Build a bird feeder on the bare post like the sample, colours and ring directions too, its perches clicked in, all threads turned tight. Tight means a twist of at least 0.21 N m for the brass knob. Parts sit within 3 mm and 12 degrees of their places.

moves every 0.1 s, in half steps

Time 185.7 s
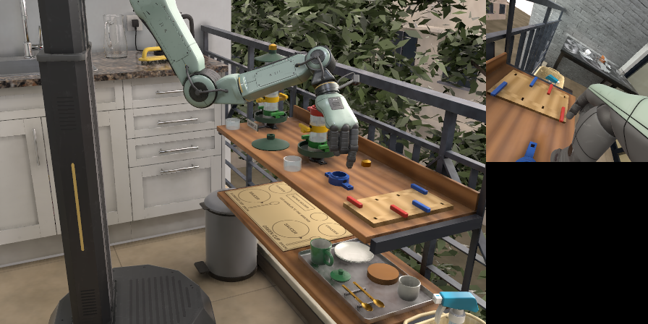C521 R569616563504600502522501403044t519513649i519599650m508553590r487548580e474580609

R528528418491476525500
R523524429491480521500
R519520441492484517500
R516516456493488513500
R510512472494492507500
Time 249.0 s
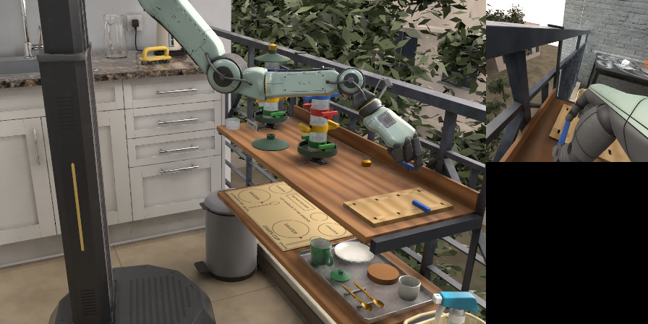C521 R611619570539590517541500409032t520521649i519590650m508554576r486552567e490569605

R453458539
R446456542
R439452544500498502500
R435448547
R433446547
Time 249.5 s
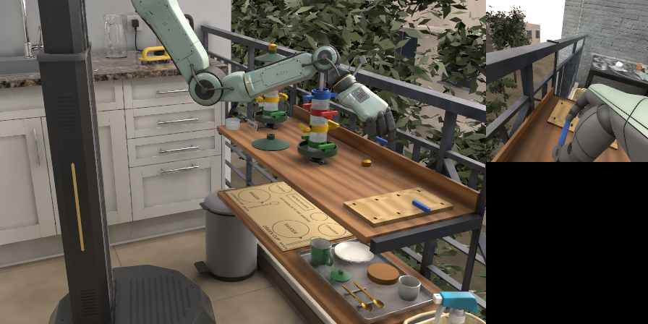C521 R594605582539590517542499409032t520521649i519590650m508554576r486552567e476580611

R432446549
R432446549
R432446551
R431446553
R433448555
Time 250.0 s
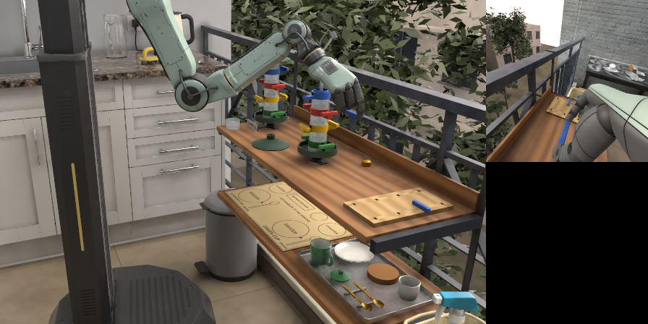C521 R575590596539590517542499409032t520521649i519590650m508554576r486552567e464586617

R433452555
R434454559
R436458562
R437462566
R439470565
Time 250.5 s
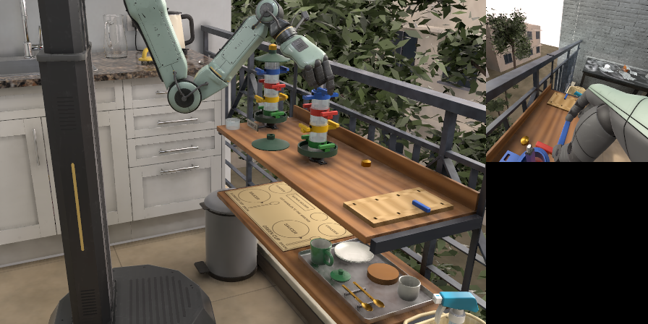C521 R556578613539590517542499409032t520521649i519590650m508554576r486552567e457589623

R447480558
R457492548
R470504536
R483516523
R494524511
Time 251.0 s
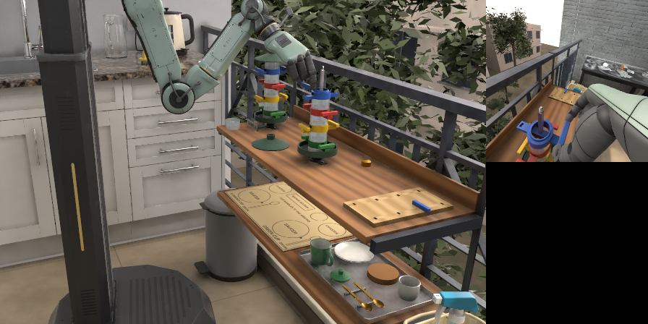C521 R547579623538591517542499409032t520521649i519590650m508554576r486552567e451590626

R499522504
R500512500
R500504500
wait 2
R500502500
R502504500500498500500
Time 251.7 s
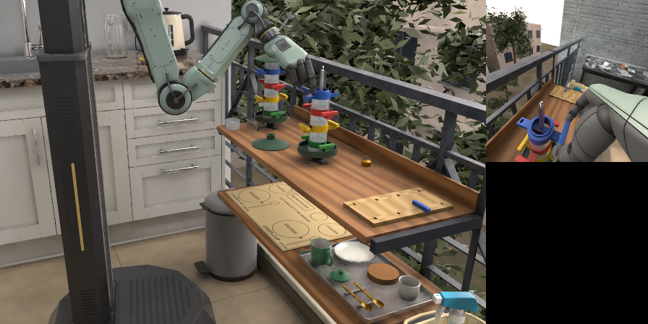C521 R547581623538591518542500409032t520521649i519590650m508554576r486552567e448591626

R502506500
R500506500
R500506500
R500506500
R500508500
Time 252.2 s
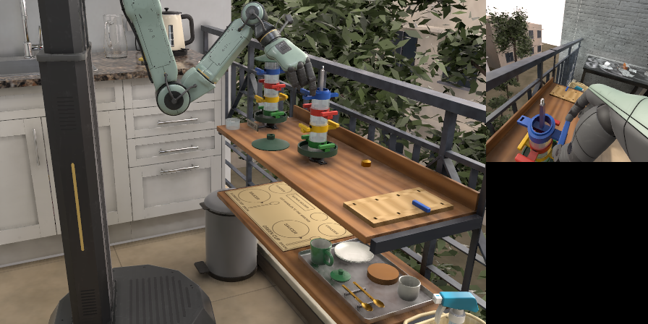C521 R547583623538591518543500410032t520521649i519590650m508554576r486552567e447591625

R500508500
hold
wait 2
Rt500510499i501490499
Rt499500500i500499500
Rt500499500i500501500
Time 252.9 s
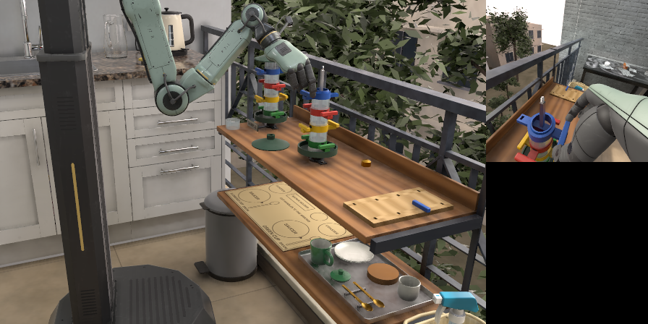C521 R547584623538591518543500410033t519520649i519590650m508554576r486552567e446592625

hold
Rt501500500i500501500
Rt500499500i500501500
Rt500495500i500505500m500500501r500500501
Rt500493500i501508500m500499506r500498505
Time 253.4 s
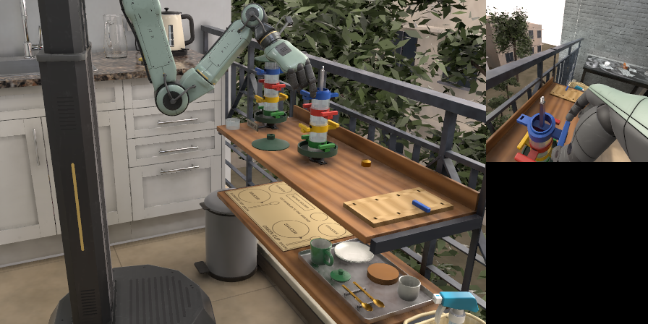C521 R547584623538591518543500410037t519517649i519593650m508554576r486552567e446592625

Rt500495500i500506500m500500507r500496508
Rt500498500i500503500m500500507r500497508
Rm500500507r500499506
Rm500499506r500500505
R498494500
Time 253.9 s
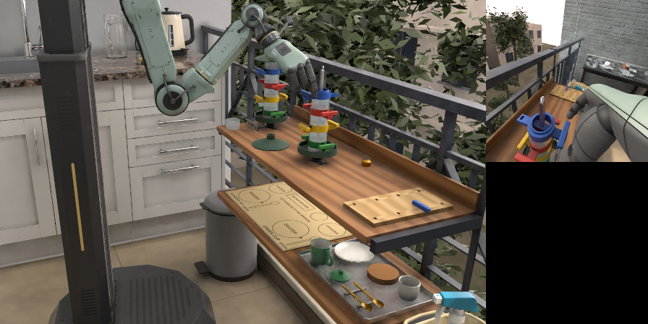C521 R547584623538591518543500410045t519512649i519599650m508553588r486549578e446592625

R498486502t500501500
R498480502
R500482502
R500488500
R500494500
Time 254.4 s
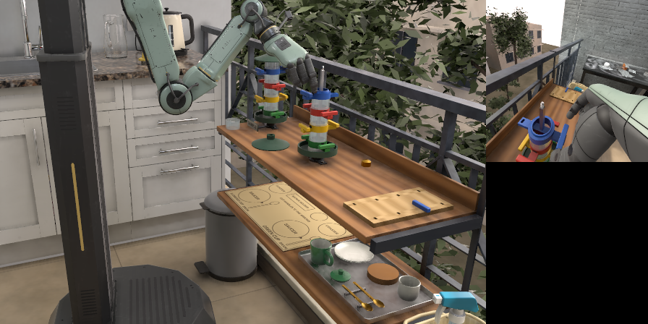C521 R547580623538591518543500410044t519513649i519599650m508552589r486549579e449591626

hold
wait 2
Rt500504500i500497500
Rt500507500i500493500
Rt500510500i500490500
Rt500511500i501489500
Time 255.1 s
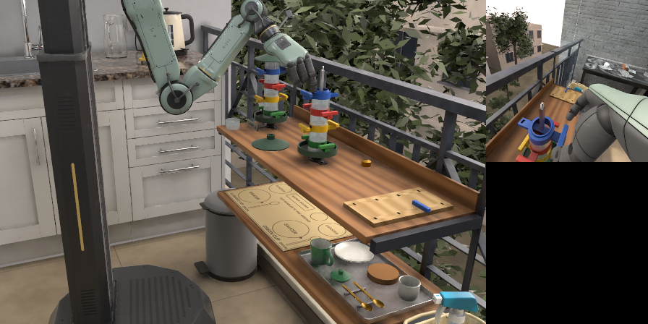C521 R547580623538591518543500410034t520519649i519593650m508552589r486549579e449591626

Rt500510500i501489500
Rt500510500i500494500
Rt500503500i500495500
Rt500503500i500496500
Rt501505499i501493499
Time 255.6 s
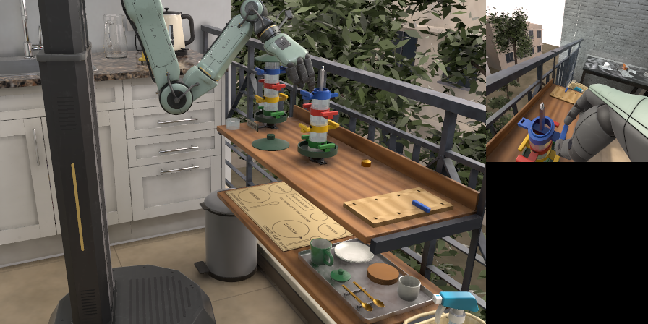C521 R547580623538591518543500410018t519530649i520582650m508552589r486549579e449591626

Rt502521494i503479494m500500498r500500497
Rt500501500i500499500m499500501r500500501
Ri499506501r500500501
Ri498511503
hold
